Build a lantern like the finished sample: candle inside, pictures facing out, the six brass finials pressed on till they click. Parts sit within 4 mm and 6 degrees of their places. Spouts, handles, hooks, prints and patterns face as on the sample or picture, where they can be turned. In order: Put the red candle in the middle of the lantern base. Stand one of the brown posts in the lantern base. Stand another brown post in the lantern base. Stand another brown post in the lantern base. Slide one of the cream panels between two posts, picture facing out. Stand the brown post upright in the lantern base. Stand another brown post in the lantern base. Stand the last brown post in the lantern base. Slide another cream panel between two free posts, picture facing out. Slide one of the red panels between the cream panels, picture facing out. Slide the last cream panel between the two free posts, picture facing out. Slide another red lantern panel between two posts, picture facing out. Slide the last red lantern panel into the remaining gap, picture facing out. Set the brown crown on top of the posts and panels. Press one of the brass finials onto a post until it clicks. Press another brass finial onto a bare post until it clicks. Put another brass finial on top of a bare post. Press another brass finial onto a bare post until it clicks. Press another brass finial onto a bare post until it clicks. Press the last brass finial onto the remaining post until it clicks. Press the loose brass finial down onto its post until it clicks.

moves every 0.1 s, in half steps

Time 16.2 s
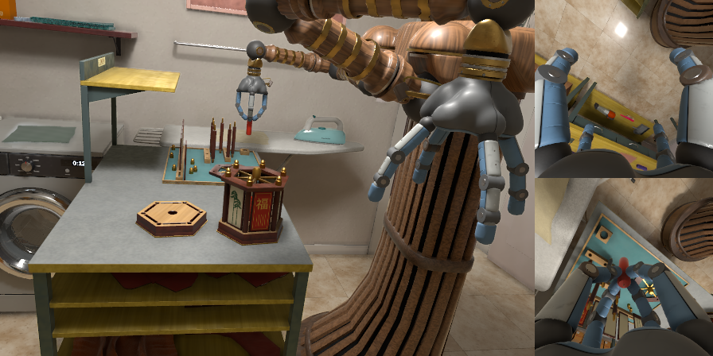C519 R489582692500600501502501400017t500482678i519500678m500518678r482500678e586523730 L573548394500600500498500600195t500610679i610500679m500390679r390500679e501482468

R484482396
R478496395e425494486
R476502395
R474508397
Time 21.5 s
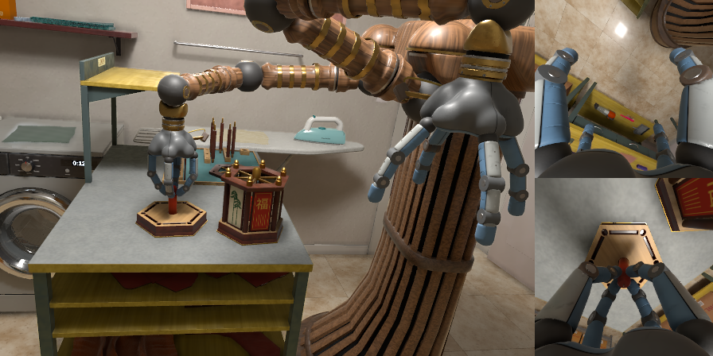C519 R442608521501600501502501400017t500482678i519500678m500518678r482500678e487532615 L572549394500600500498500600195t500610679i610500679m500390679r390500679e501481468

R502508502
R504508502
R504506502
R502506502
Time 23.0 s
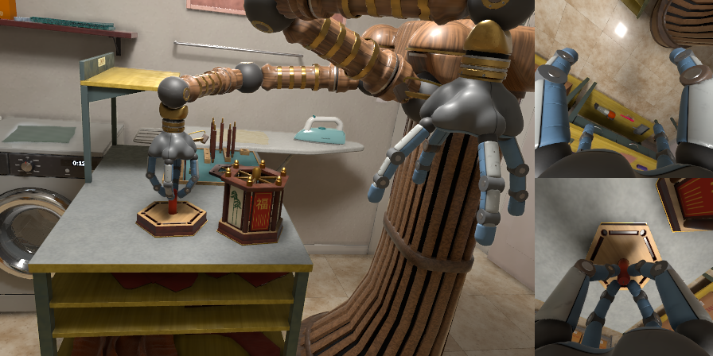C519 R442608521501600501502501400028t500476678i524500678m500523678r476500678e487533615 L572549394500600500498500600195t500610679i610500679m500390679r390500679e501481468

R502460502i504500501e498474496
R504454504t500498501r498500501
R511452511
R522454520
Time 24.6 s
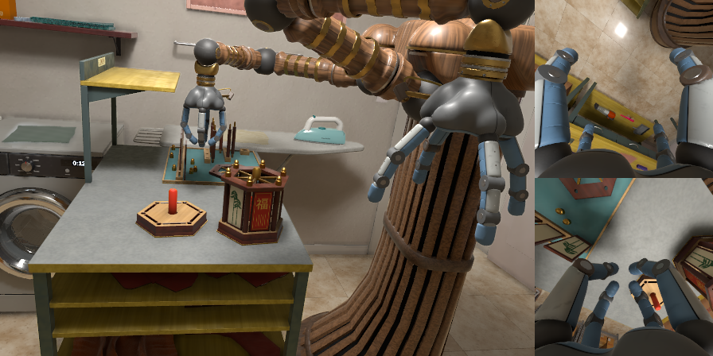C519 R454584584500600500502500400034t500473679i526500679m500527679r473500679e501521674 L572549394500600500498500600195t500610679i610500679m500390679r390500679e501481467

R501496607500500500500e547500573
R501494605e549500569
R503492605e548498561
R503492605e550502559
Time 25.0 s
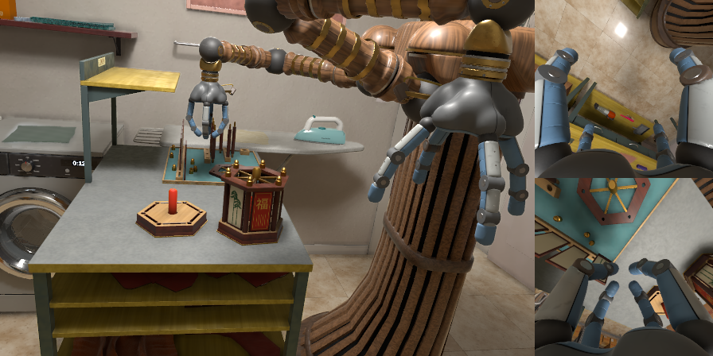C519 R454583607500600500502500400034t500473679i526500679m500527679r473500679e513521691 L572549394500600500498500600195t500610679i610500679m500390679r390500679e501482467

R503492605e551504555
R503494605e553502552
R503496605e550500545
R501492605e554498546
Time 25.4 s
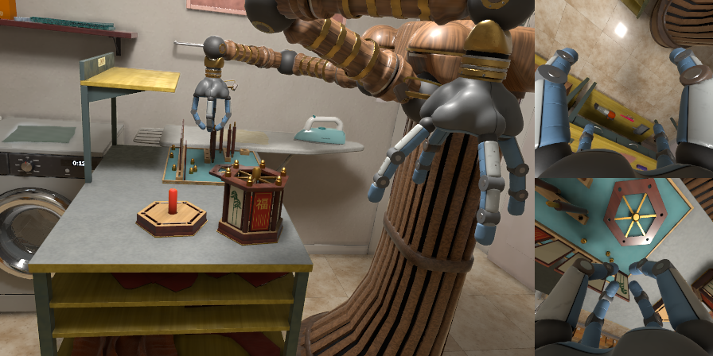C519 R454582631500600500502500400034t500473679i526500679m500527679r473500679e526521704 L572549394500600500498500600195t500610679i610500679m500390679r390500679e501482467

R501490605e550494539
R504494603e549498535
R504494603e545502531
R502492603e545500529
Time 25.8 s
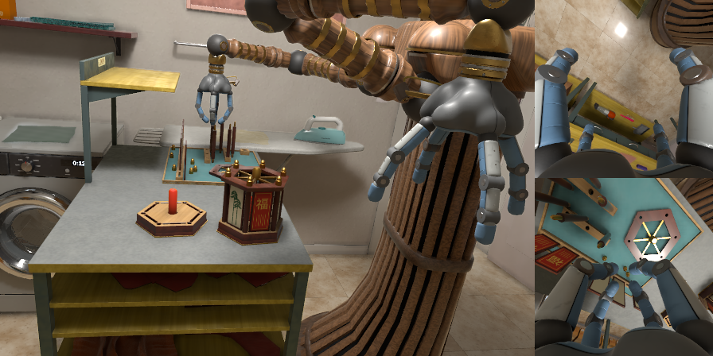C519 R454581655501600500502500400034t500473679i526500679m500527679r473500679e538521713 L572548394500600500498500600195t500610679i610500679m500390679r390500679e501482467

R501494591e536500522
R503496573e530502517
R504506545e517506510
R502514522e506508503
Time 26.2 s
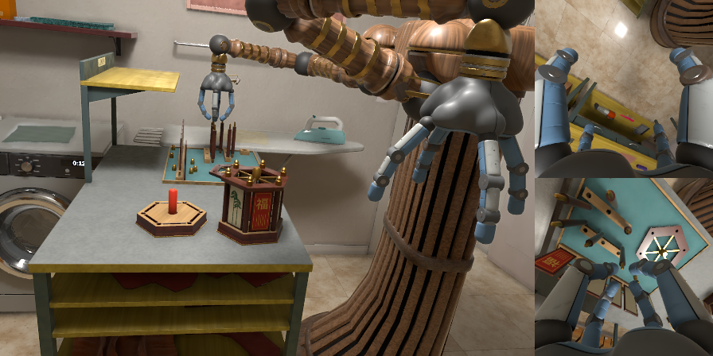C519 R454581669501600499502499400034t500473679i526500679m500527679r473500679e546521718 L573548394500600500498500600195t500610679i610500679m500390679r390500679e501482467

R501510506e500504500
hold
hold
R502498498500500502500
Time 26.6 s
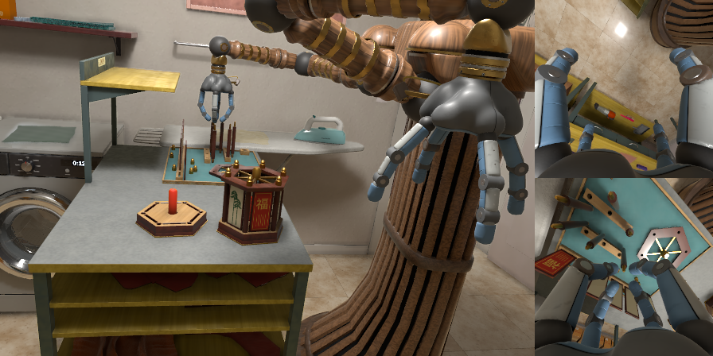C519 R454582669500600500502500400034t500473679i526500679m500527679r473500679e546522718 L572548394500600500498500600195t500610679i610500679m500390679r390500679e501482468

hold
R502500498t500503500i497500500m500497500r503500500
R500512498t500504498i495500498m500494497r506500498
R500528496t500502500i498500500m500497500r502500500
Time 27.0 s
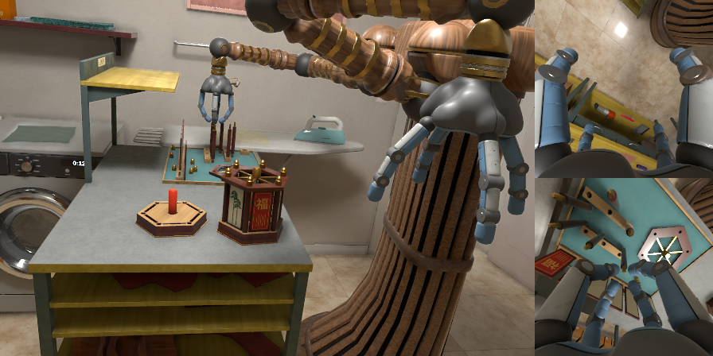C519 R454585669500600500502500400027t500476678i523500678m500523678r477500678e546523718 L572549394500600500498500600195t500610679i610500679m500390679r390500679e501482468

R502544496t500504498i494500497m500494497r506500497
R502552498t500508496i489500494m500488494r511500494
R502546500t500500501i501500501m500501501r499500501e498524498
R502534500t500497502e496510498
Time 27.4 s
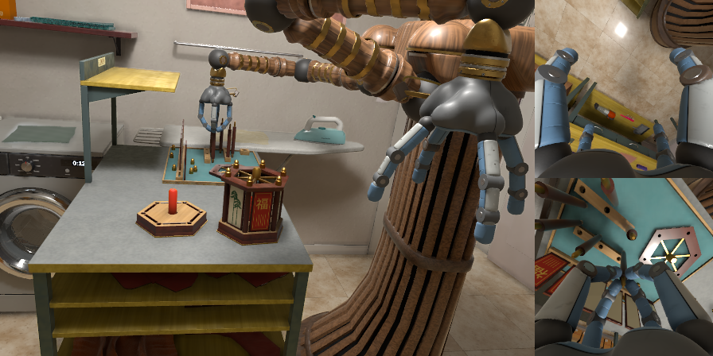C519 R454594669500600500502500400015t500481676i517500675m500516675r483500675e546529718 L572548394500600500498500600195t500610679i610500679m500390679r390500679e501482468

R504518498m500508504e496506498
Re496504498
hold
R502498500
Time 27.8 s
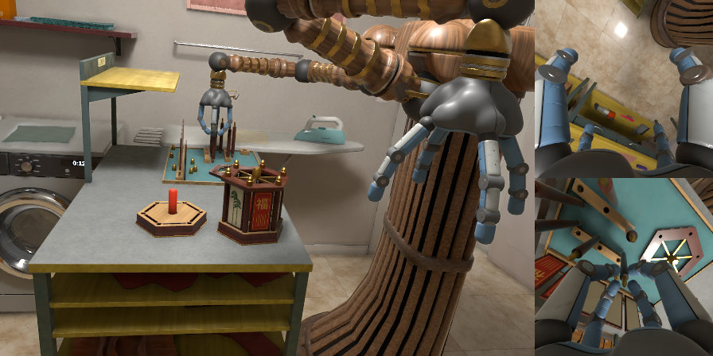C519 R454597669500600500502500400027t500477679i523500679m500524679r477500679e547529718 L572549394500600500498500600195t500610679i610500679m500390679r390500679e501482468

hold
hold
R502498498
R502498496
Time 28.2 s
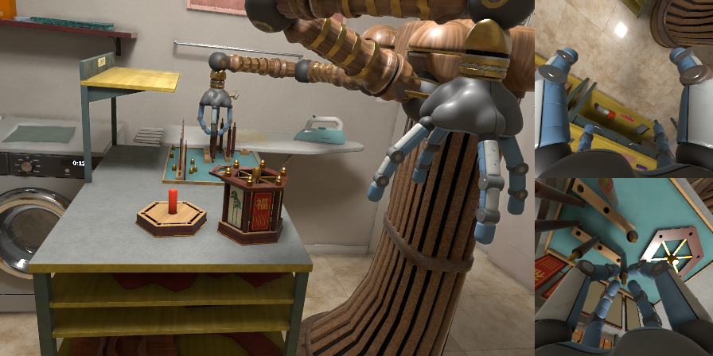C519 R454597669500600500502500400028t500477679i523500679m500524679r477500679e547529718 L572549394500600500498500600195t500610679i610500679m500390679r390500679e501482468

hold
hold
hold
Rt500503500i497500500m500497500r503500500
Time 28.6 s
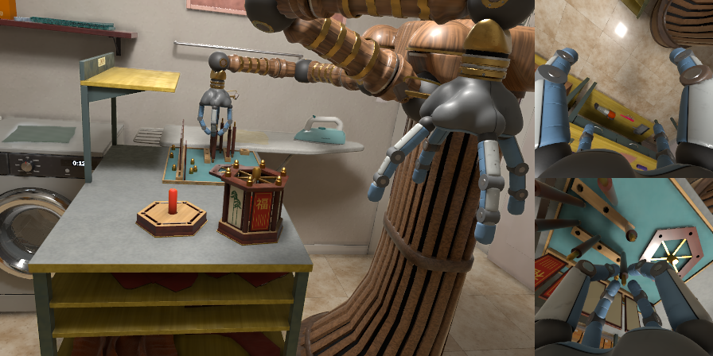C519 R454597669500600500502500400027t500477679i523500679m500524679r477500679e547529718 L572549394500600500498500600195t500610679i610500679m500390679r390500679e501482468

Rt500508500i492500500m500491500r508500500
Rt500505498i495500497m500494497r506500497
Rt500513493i481500489m500481489r519500489
Rt500503500i497500500m500497500r504500500
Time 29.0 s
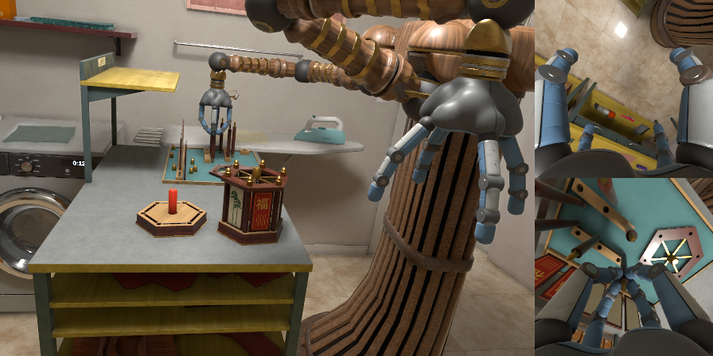C519 R454597669500600500502500400011t500484677i515500676m500515676r485500676e547529718 L572549394500600500498500600195t500610679i610500679m500390679r390500679e501482468

Rt500501500i498500500m500498500r502500500
Rt500509495i486501492m500486492r514500492
Rt500518487i473501480m500473480r527500480
Rt500520486i472501479m499471479r529500479
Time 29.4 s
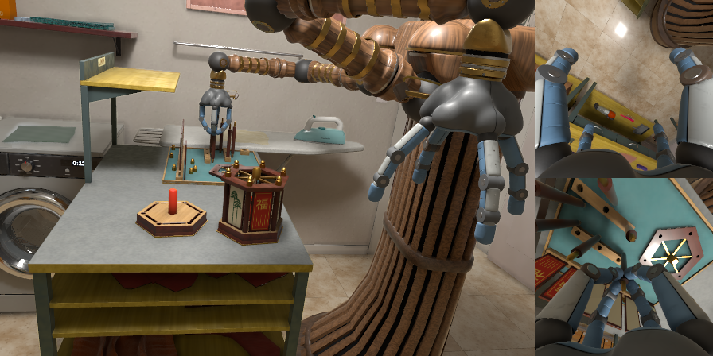C519 R454597669500600500502500400009t500485677i515500676m501514676r486500676e547529718 L572549394500600500498500600195t500610679i610500679m500390679r390500679e501482468

Rt500519487i473501480m499473480r527500480
Rt500518488i473501481m499473481
hold
Rr527499481
R502496498
R502486498
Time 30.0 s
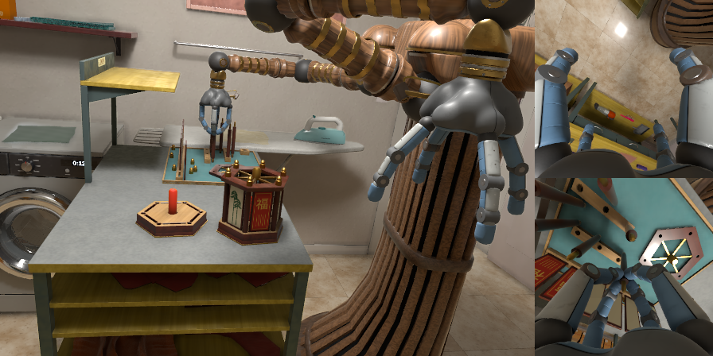C519 R454596668500600500502500400009t500485676i514500676m500514676r486500676e547529718 L572549394500600500498500600195t500610679i610500679m500390679r390500679e501482468

R502476500
R502470500
R502468498
R503466490
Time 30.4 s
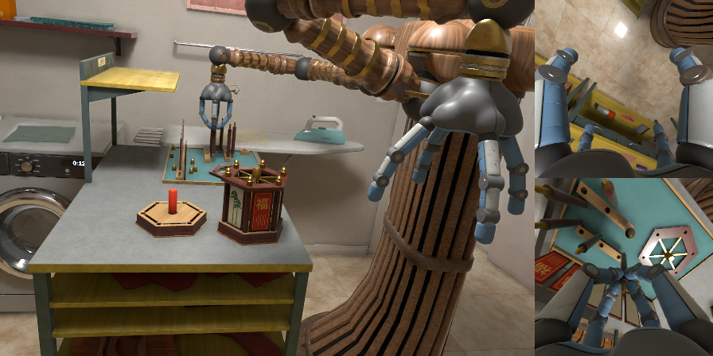C519 R454590668500600500502500400009t500485676i514500676m500514676r486500676e546527718 L572548394500600500498500600195t500610679i610500679m500390679r390500679e501482468

R502466478
R503474452
R504484424e460488478
R506490404e451490471
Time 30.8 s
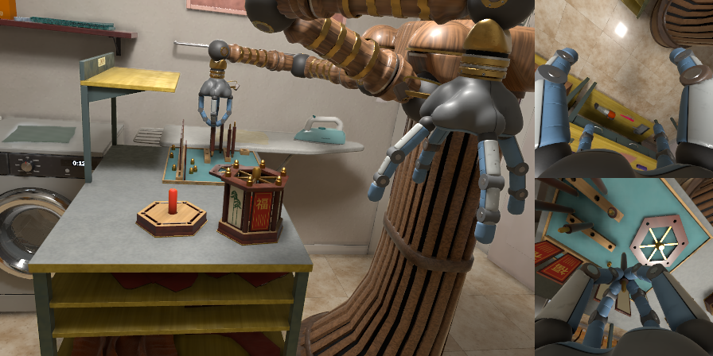C519 R454585656500600500502500400009t500485676i514500676m500514676r486500676e542524715 L572548394500600500498500600195t500610679i610500679m500390679r390500679e501482468

R507490394e443496464
R507490392e440494460
R507490394
R507490394
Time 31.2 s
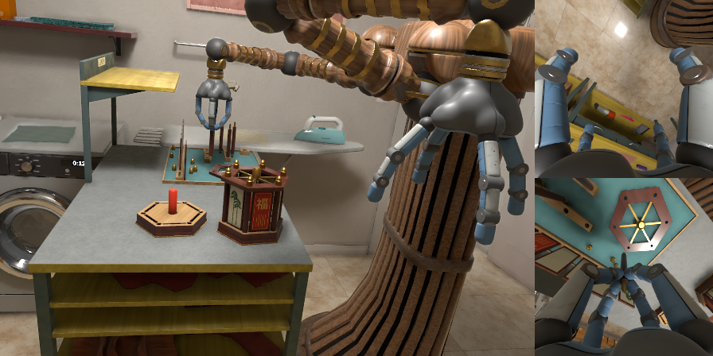C519 R455584632500600500502500400009t500485676i514500676m500514676r486500676e530522707 L572549394500600500498500600195t500610679i610500679m500390679r390500679e501482468

R507490392e437498447
R505490392e437494443
R505490394e438494439
R507490394e440494436 Le498502504
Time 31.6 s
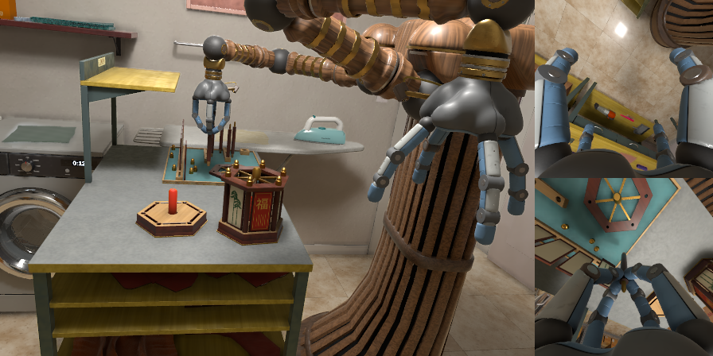C519 R456582607500600500502500400009t500485676i514500676m500514676r486500676e516521695 L572549394500600500498500600195t500610679i610500679m500390679r390500679e501481467

R507490394e441496430
R507490394e443494426
R507490396e446494422
R507490396e448498418
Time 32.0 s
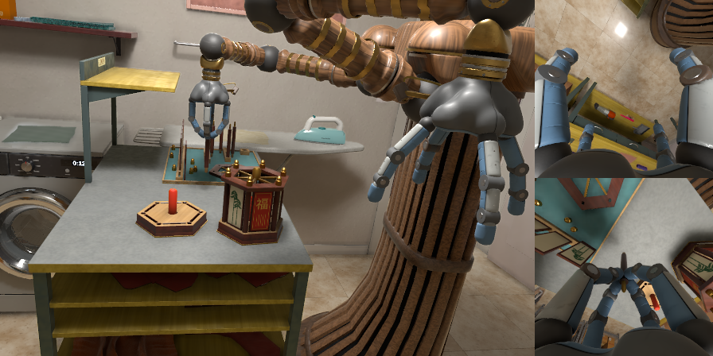C519 R457580583500600500502500400009t500485676i514500676m500514676r486500676e504519679 L572548394500600500498500600195t500610679i610500679m500390679r390500679e501482468

R507490394e452498417
R507490394e455498411
R505490396e459492407
R507490396e465490408
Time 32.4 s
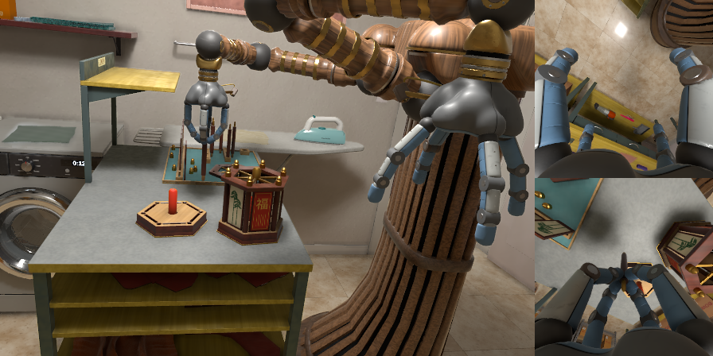C519 R458578559500600500502500400009t500486676i514501676m499514676r486499676e494517659 L572549394500600500498500600195t500610679i610500679m500390679r390500679e501481467

R507490396e468498402
R504490398e472500401
R502492398i473498481e478496401
R496496397e482500398
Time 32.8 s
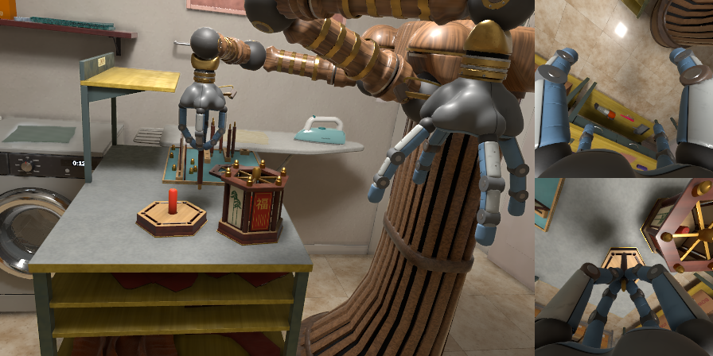C519 R459577538500600500502500400009t500485676i514501676m499514676r486499676e488515638 L572549394500600500498500600195t500610679i610500679m500390679r390500679e501482468

R488500398e487500392
R476508401e493506393
R463514406i473497481m502474481r527502480e499508393
R448520416
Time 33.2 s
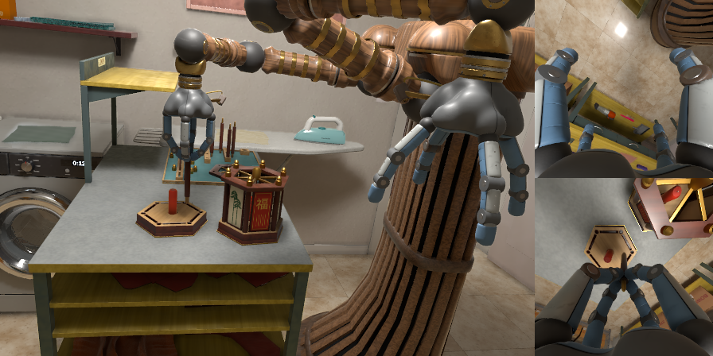C519 R452579512501600500502500400009t500485676i514501676m499514676r486499676e487515613 L572549394500600500498500600195t500610679i610500679m500390679r390500679e501481468

R437526429
R437532449
R443532468
R463530484
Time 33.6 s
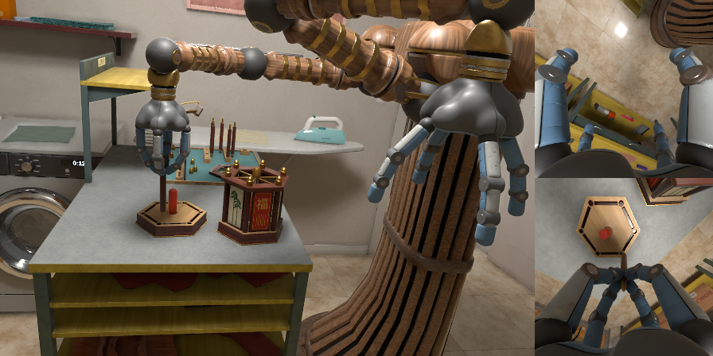C519 R439586501501600500502500400009t500485676i514501676m499514676r486499676e489519594 L572549394500600500498500600195t500610679i610500679m500390679r390500679e501481468

R484528496
R496516504
R499504506500500502500i473496481m502474482r527503481
hold
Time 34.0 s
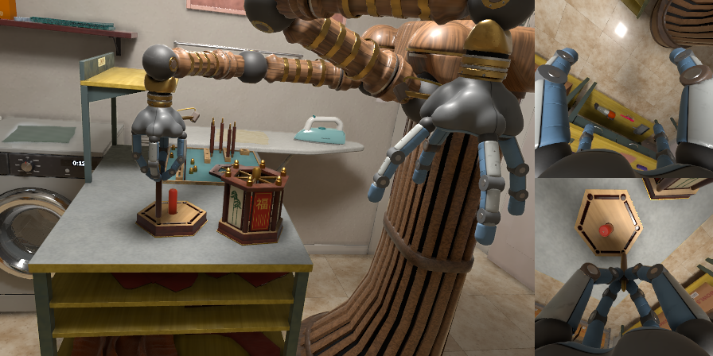C519 R437589501500600500502500400009t500485676i515501676m499514676r486499676e490522592 L572549394500600500498500600195t500610679i610500679m500390679r390500679e501481468

hold
hold
hold
R504498504
R503498506e501498492
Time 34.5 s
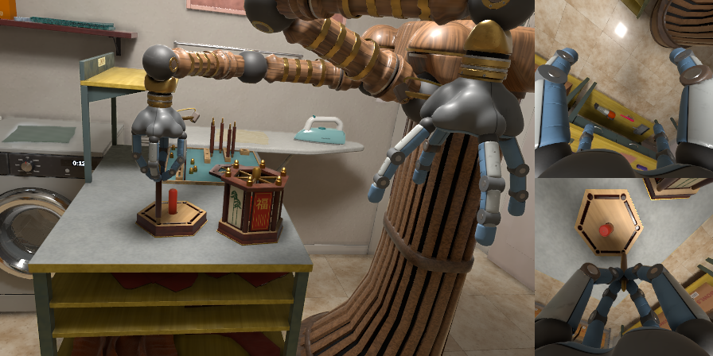C519 R437589501500600500502500400009t500485676i515501676m499514676r486499676e490522592 L572549394500600500498500600195t500610679i610500679m500390679r390500679e501481468

Re501494490
hold
hold
R502502502i473495481m503474482r527504481
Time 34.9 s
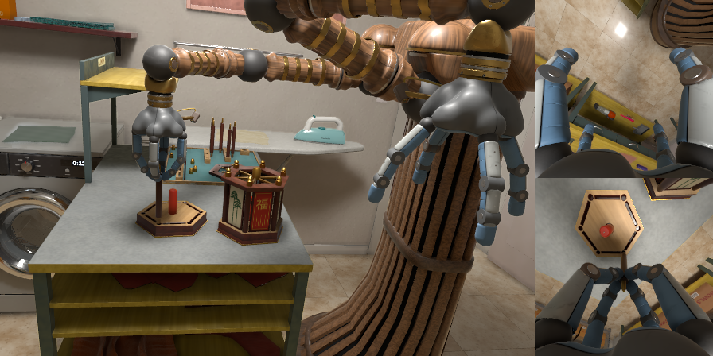C519 R437589501500600500502500400009t500485676i515501676m499514676r486499676e489521592 L572549394500600500498500600195t500610679i610500679m500390679r390500679e501481468

R502510504502500500500
R504514504
R504516502
R502518502
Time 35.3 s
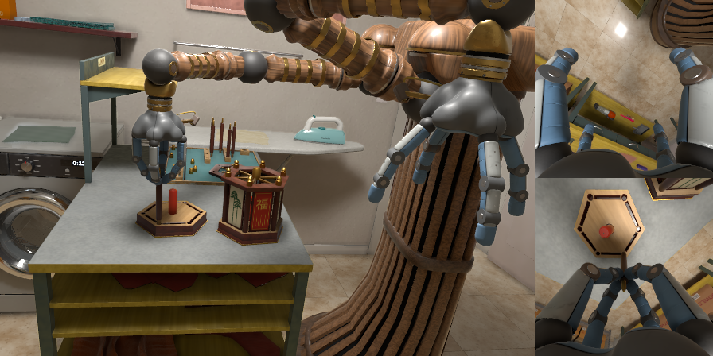C519 R437592501500600501502501400009t500485676i515500676m500514676r486500676e490522592 L572549394500600500498500600195t500610679i610500679m500390679r390500679e501481468

R502522502
R502526504
R502526504
R504524504
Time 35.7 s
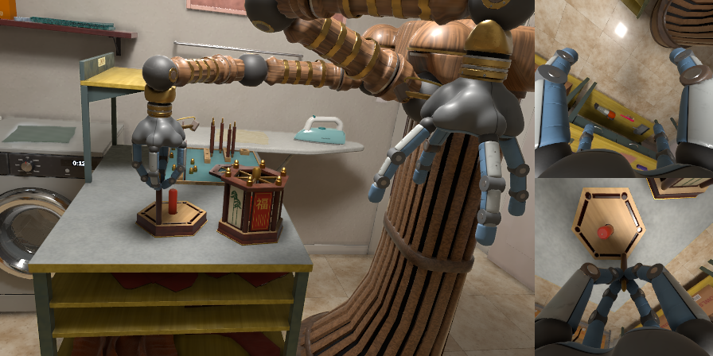C519 R437595501500600501502501400009t500486676i515500676m500514676r486500676e490524591 L573549394500600500498500600195t500610679i610500679m500390679r390500679e501481468

R504524504
Ri473500481m500473481r527500481
hold
hold
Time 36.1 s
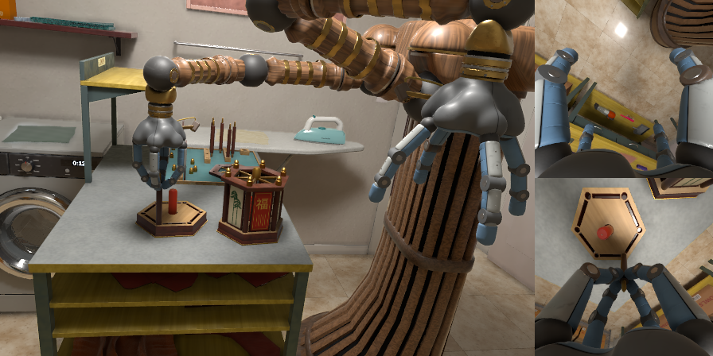C519 R437596501500600501502501400009t500486676i515500676m500514676r486499676e490525591 L573549394500600500498500600195t500610679i610500679m500390679r390500679e501481468

R502510504t500509495i485500492m500486492r514501492
R502500504t500501500i499500500m500500501r500501500
R502498504t500499500i501500500m500501500r499500500
Rt500499500i501500500m500501500r499500500
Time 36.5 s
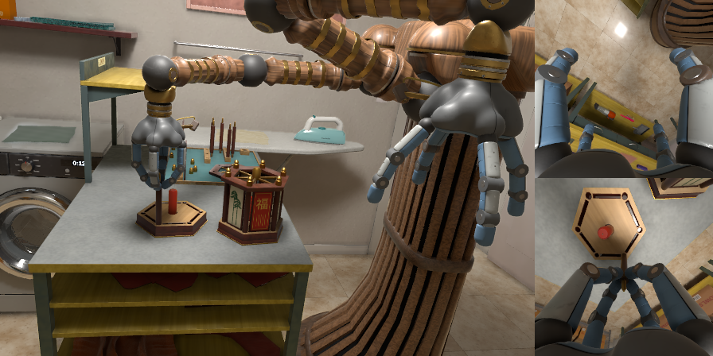C519 R437595501500600501502501400011t500484677i516500677m500515677r485499677e490524592 L572549394500600500498500600195t500610679i610500679m500390679r390500679e501482468

Rt500498499i501500499m500501499r499500499
R504496502t500498499i501500499m500502499r498500499
R504484502i501500499
R504470502
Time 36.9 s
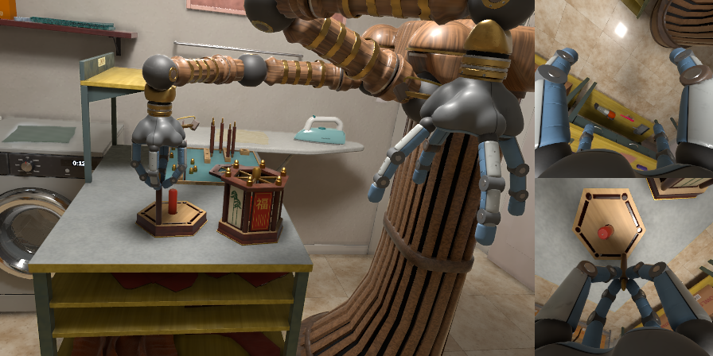C519 R437594501500600501502501400016t500482676i518500676m500517676r483499676e490524592 L572549394500600500498500600195t500610679i610500679m500390679r390500679e501481468

R504458502i501500500e503476492 Le498504504
R504450502t500497502i503500502m500503502r497500502e503470490
R504446504t500496502i504500502m500504502r495500502
R507446507t500496502i504500502m500505502r495501502
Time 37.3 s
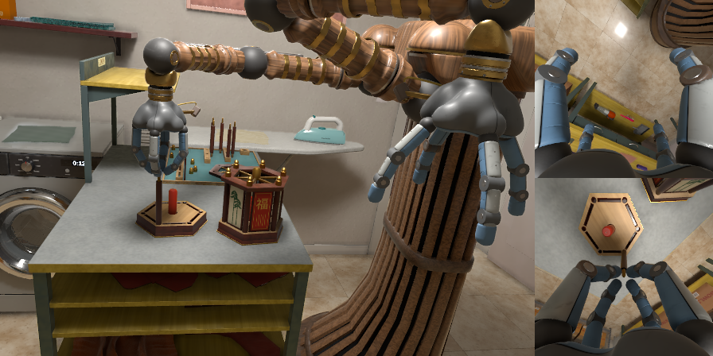C519 R437584502500600501502501400021t500479677i520500677m500520677r480499677e490518592 L572549394500600500498500600195t500610679i610500679m500390679r390500679e501481468

R520452520500502500500i503500502r496501502
R533458535t500498501m500502501
R540460562500504500500i502500501m500501501r499500501e490482575
R544462585500506498500e491480592
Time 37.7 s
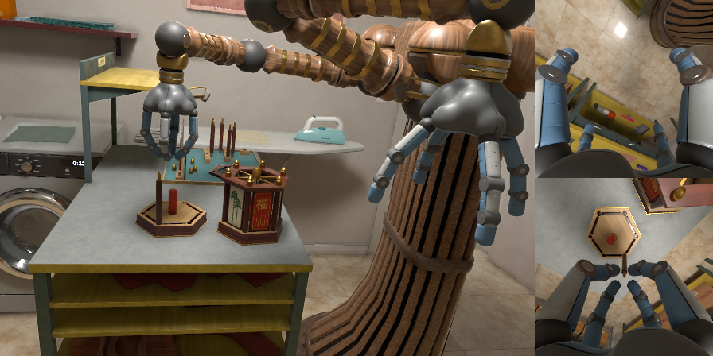C519 R443574509499600501500501400027t500477679i523500679m500523678r477500679e488513604 L572549394500600500498500600195t500610679i610500679m500390679r390500679e501481468

R538468598500506498500e496486602
R530478604500504498500e500498602
R523486609500504496500e504504601
R519492610500506496500e510504602
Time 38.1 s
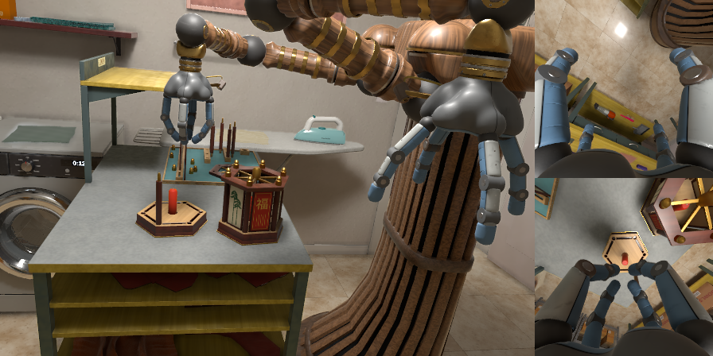C519 R450569532499600501496500400027t500476679i524500679m500524679r476500679e487511629 L572549394500600500498500600195t500610679i610500679m500390679r390500679e501481468

R515496612500506498500e514506598
R511498612500504498500e520504597
R509500611500504498500e525508595
R509498613500504498500e529506591
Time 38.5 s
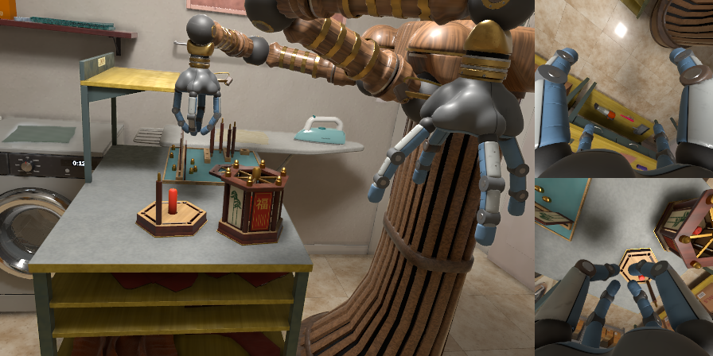C519 R452569556499600500492500400027t500476679i524500679m500524679r476500679e492511652 L572549394500600500498500600195t500610679i610500679m500390679r390500679e501481468

R511498614502506498500e533504588
R511500612502506498500e537508586
R511500610500504498500e542508585
R509500609500504498500e546508583
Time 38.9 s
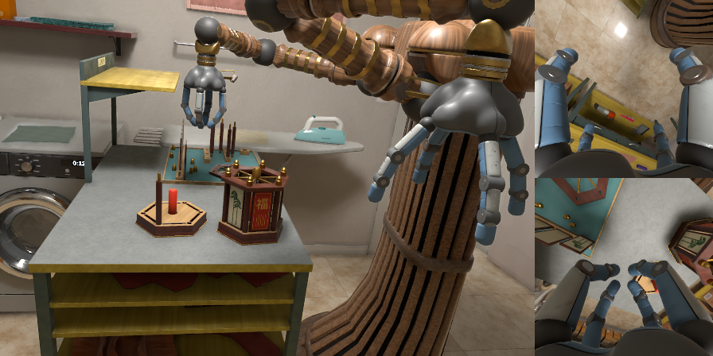C519 R454569581499600500489500401027t500476679i524500679m500524679r476500679e501512673 L572549394500600500498500600195t500610679i610500679m500390679r390500679e501481467

R509498609500504498500e547510575
R509498611502506498500e553508576
R511500612502506500500e553510570
R511498610500504500500e556510566
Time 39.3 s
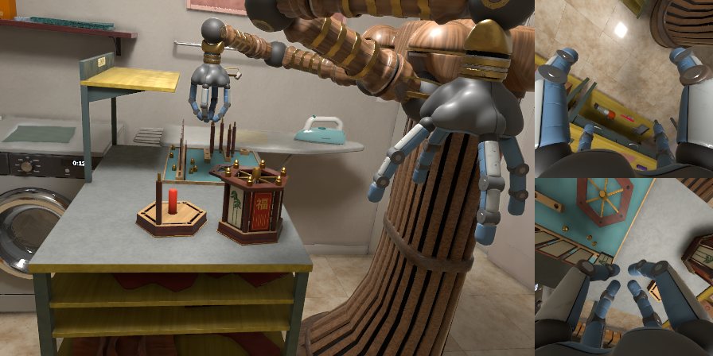C519 R455568605499600500485500401027t500476679i524500679m500524679r476500679e513514691 L572549394500600500498500600195t500610679i610500679m500390679r390500679e501481467

R511500610500504498500e556508560
R509500609502504498500e559502556
R509498607502506500500e559504552
R511498608e561506550
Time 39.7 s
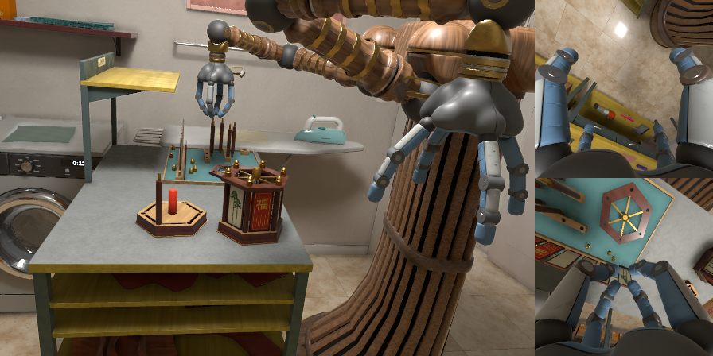C519 R457569630500600500481500402027t500476679i524500679m500524679r476500679e528516705 L572549394500600500498500600195t500610679i610500679m500390679r390500679e501481468

R511498608500504500500e556506542
R509498607500506500500e558506540
R507500607502506500500e557482534
R507502607502506500500e557464530
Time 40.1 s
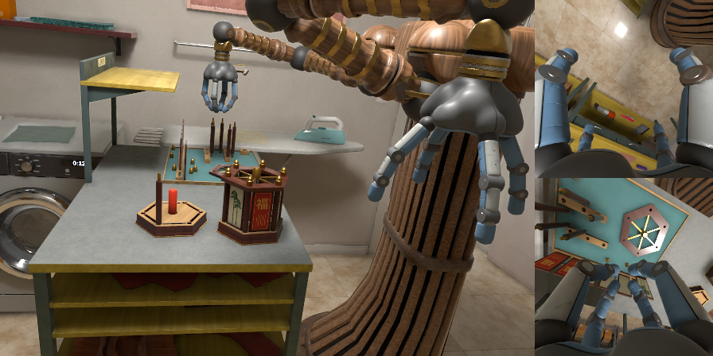C519 R459569654500600500478500403027t500476679i524500679m500524679r476500679e542515715 L572548394500600500498500600195t500610679i610500679m500390679r390500679e501481468

R503506607e550482525
R497510606500504500500e540502520
R487522603500506500500
R476530594502506500500
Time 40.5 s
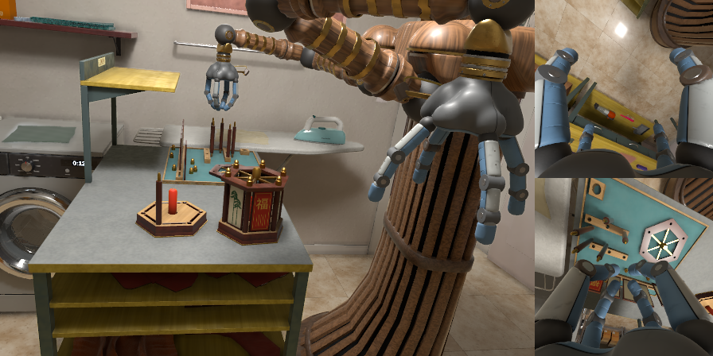C519 R457572678500600499474499403027t500476679i524500679m500524679r476500679e552514721 L573549394500600500498500600195t500610679i610500679m500390679r390500679e501481468

R469536571502506500500
R467538545
R478534520e481514492
R491526505504502502500e486510495
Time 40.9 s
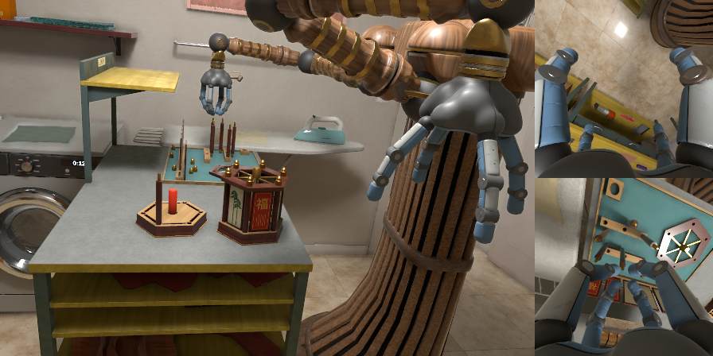C519 R451580691501600499471499404027t500476679i524500679m500524679r476500679e551519720 L572548395500600500498500600195t500610679i610500679m500390679r390500679e501481468

R498514498e494508497
Re496500498
hold
hold
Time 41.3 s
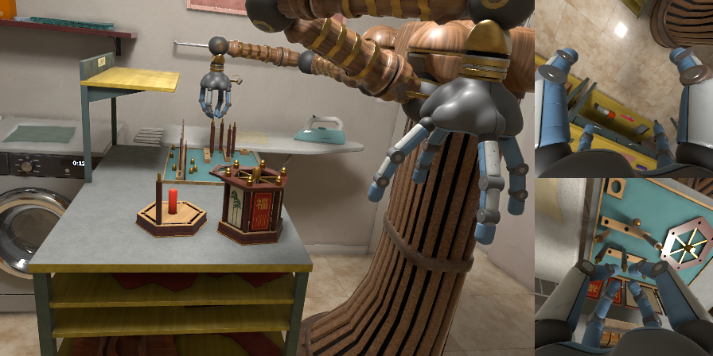C519 R450583691500600500471500404027t500476679i524500679m500524679r476500679e551519720 L573549394500600500498500600195t500610679i610500679m500390679r390500679e501482468

hold
hold
R503498494
R503498492
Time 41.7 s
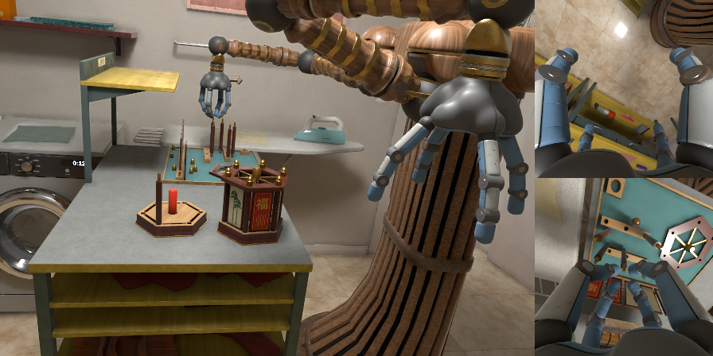C519 R450582690500600500471500404027t500476679i524500679m500524679r476500679e550519720 L572548394500600500498500600195t500610679i610500679m500390679r390500679e501482468

hold
hold
R500500498
R500512500
R502528500
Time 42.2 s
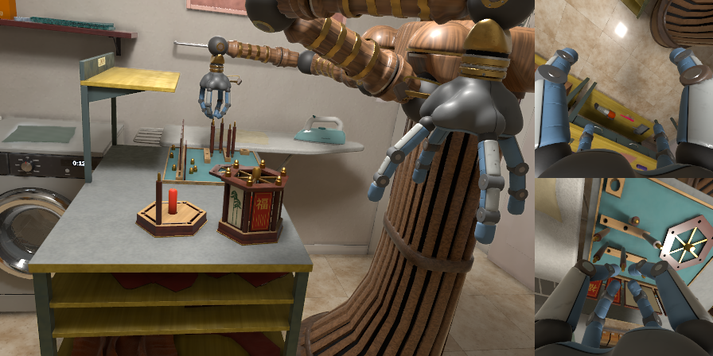C519 R450584690500600500471500404027t500476679i524500679m500524679r476500679e550520720 L572548394500600500498500600195t500610679i610500679m500390679r390500679e501482468

R502544500
R502550498
R502546498
R502534498
